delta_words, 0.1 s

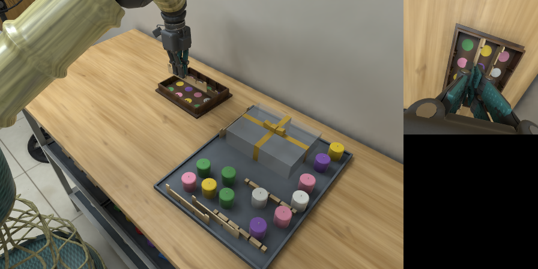R -89 583 918, 3 100 -4, 72 1 70, 2. Base. Camera 675, -2 69 72, 100 3 0

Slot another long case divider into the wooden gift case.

R left 1 down 7 away 1 tipaway 0 close 2 B500500500
